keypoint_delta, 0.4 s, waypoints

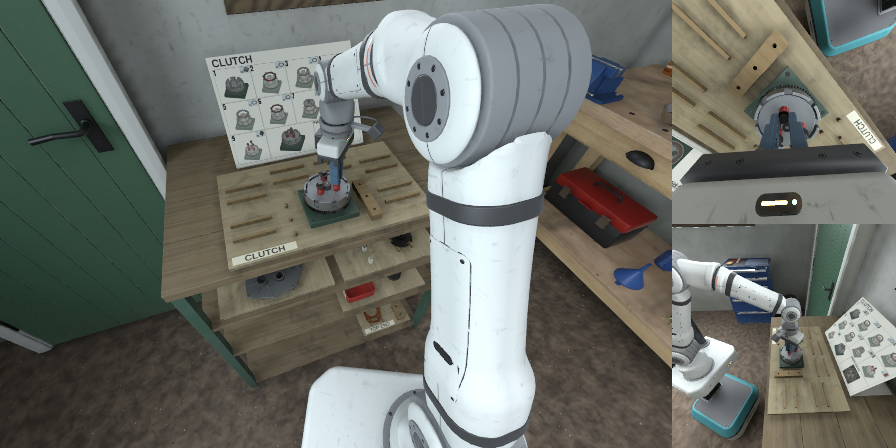R 1 455 544, 0 100 0, -34 0 -94, 13. Camera 569, 0 76 66, 100 0 0

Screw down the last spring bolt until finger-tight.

R500500500505500514495500486
